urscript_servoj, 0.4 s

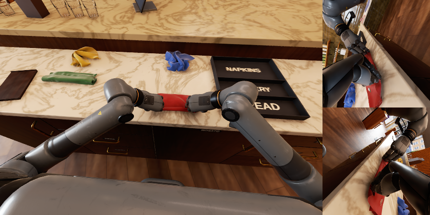R joints 5 46 -23 138 55 -70 -48, 451 -111 26, 43 -1 -90, -3 100 -2, 0, tips 16 39 124, 24 52 125, 6 50 125, -13 49 121. L joints 10 44 -35 139 42 -68 -36, 443 62 24, 44 2 -90, -2 100 1, 0, tips 12 -46 123, 24 -49 124, 6 -54 128, -13 -49 121. Torso joints 688. Base. Head 5 56. Camera 121 6 510, 56 5 -83, 8 -100 0
servoj([0.0899, 0.7976, -0.4008, 2.4155, 0.9583, -1.2297, -0.8298]) # right
rq_move(255) # right
set_thumb([0.016, 0.039, 0.124]) # right
set_index([0.024, 0.052, 0.125]) # right
set_middle([0.006, 0.050, 0.125]) # right
set_ring([-0.013, 0.049, 0.121]) # right
servoj([0.1767, 0.7689, -0.6101, 2.4263, 0.7402, -1.1811, -0.6268]) # left
rq_move(255) # left
set_thumb([0.012, -0.046, 0.123]) # left
set_index([0.024, -0.049, 0.124]) # left
set_middle([0.006, -0.054, 0.128]) # left
set_ring([-0.013, -0.049, 0.121]) # left
set_torso([0.688])
set_base([0.000, 0.000, 0.0000])
set_head([0.0829, 0.9743])

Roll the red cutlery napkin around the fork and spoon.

servoj([0.0767, 0.8083, -0.3825, 2.4174, 0.9742, -1.2255, -0.8431]) # right
rq_move(167) # right
set_thumb([0.017, 0.022, 0.123]) # right
set_index([0.026, 0.072, 0.125]) # right
set_middle([0.006, 0.071, 0.124]) # right
set_ring([-0.015, 0.069, 0.121]) # right
servoj([0.1616, 0.7835, -0.5957, 2.4335, 0.7521, -1.1741, -0.6365]) # left
rq_move(167) # left
set_thumb([0.017, -0.021, 0.123]) # left
set_index([0.026, -0.073, 0.124]) # left
set_middle([0.006, -0.069, 0.125]) # left
set_ring([-0.015, -0.069, 0.121]) # left
set_base([0.000, 0.000, -0.0001])
